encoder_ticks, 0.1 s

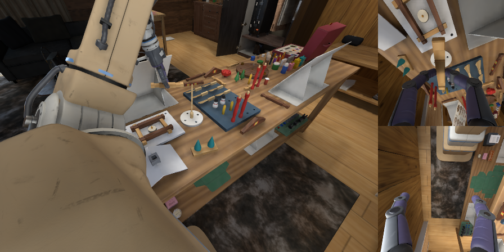R joints 148 16 -120 99 -71 50 78, 367 -177 305, 0 0 -100, 0 100 0, 126, tips 0 -74 146, 0 74 147. L joints 139 19 102 94 69 31 42, 319 581 222, 24 -9 -97, 42 91 2, 12, tips 0 14 145, 0 -15 146. Torso joints 439. Base. Head 55 45. Camera 73 68 537, 40 58 -71, 82 -57 0
3727,2225,684,3171,1245,2620,2931,126,0,-74,146,0,74,147,3633,2266,3212,3119,2830,2401,2522,12,0,14,145,0,-15,146,439,0,0,2048,2674,2561

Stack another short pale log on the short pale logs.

3726,2225,684,3172,1245,2619,2932,126,0,-74,146,0,74,147,3583,2327,3251,3071,2838,2437,2301,1,0,0,139,0,7,137,439,0,0,2048,2674,2561
